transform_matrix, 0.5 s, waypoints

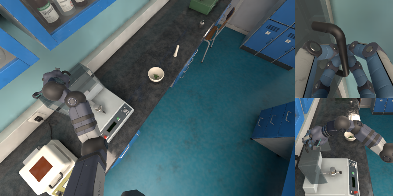R 236 601 1247, 15 79 -59, 77 27 57, 4, tips 0 -11 144, 7 -1 142, 1 9 144, -8 -1 143. Base. Camera 246 32 1774, 30 21 -93, 58 -81 0
matrix: -0.615 0.773 0.155 0.236 0.544 0.274 0.793 0.601 0.571 0.572 -0.590 1.247; gripper: 0.004; thumb: 0.000 -0.011 0.144; index: 0.007 -0.001 0.142; middle: 0.001 0.009 0.144; ring: -0.008 -0.001 0.143
base: 0.000 0.000 0.000

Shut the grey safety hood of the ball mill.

matrix: -0.627 0.761 0.164 0.237 0.500 0.232 0.834 0.574 0.597 0.606 -0.526 1.249; thumb: 0.000 -0.012 0.146; index: 0.009 0.000 0.145; middle: 0.000 0.009 0.144; ring: -0.010 0.000 0.145
